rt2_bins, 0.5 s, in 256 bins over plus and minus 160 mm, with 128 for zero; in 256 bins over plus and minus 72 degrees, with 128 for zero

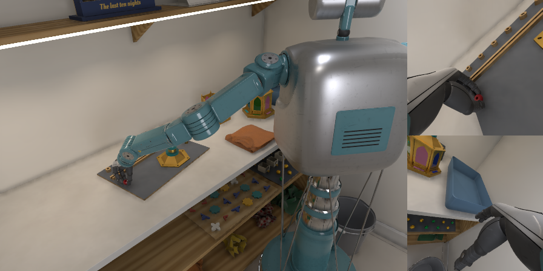R 399 -253 142, 0 0 -100, 100 0 0, 96, tips 15 -12 123, 21 106 124, 4 106 125. L 57 787 23, 0 0 -100, -66 -75 0, 14, tips 15 -32 125, 22 -62 125, 4 -60 126. Base. Camera -878 512 733, 87 -4 -50, -8 -100 -6

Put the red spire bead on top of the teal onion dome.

0 128 128 128 128 128 128 0 128 128 128 128 128 128 128 128 128 132 122 174 128 128 115 254 128 128 128 128 128 128 128 128 128 128 128 128
